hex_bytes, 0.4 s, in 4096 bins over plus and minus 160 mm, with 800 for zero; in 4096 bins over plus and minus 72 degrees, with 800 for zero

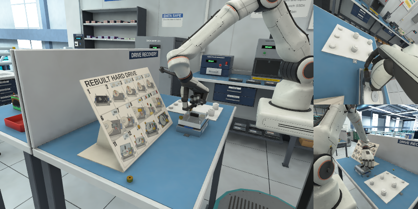R 183 316 897, 2 100 2, 76 -3 65, 0, tips 18 51 154, 28 82 156, 9 62 94, -14 58 84, -30 58 76. Base. Camera 369, 1 31 95, 100 -4 0

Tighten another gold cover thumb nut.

7FA7DF8037FD7E3B75FFF8128097F780080080080080D7CB7F380D7CE7F680F7D6800800800
